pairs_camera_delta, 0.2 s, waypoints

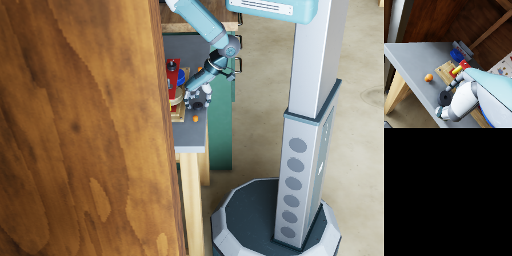R 20 -81 1634, 6 77 63, -99 12 -6, 28, tips 15 17 124, 15 76 125, 7 44 70. Base. Camera 1847, -6 -77 -63

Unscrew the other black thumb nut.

grip=+1 thumb thumb_x=+0 thumb_y=+0 thumb_z=+0 index index_x=+0 index_y=+0 index_z=+0 middle middle_x=+0 middle_y=+0 middle_z=+4 | base forward=+0 left=+0 turn_left=+0.0
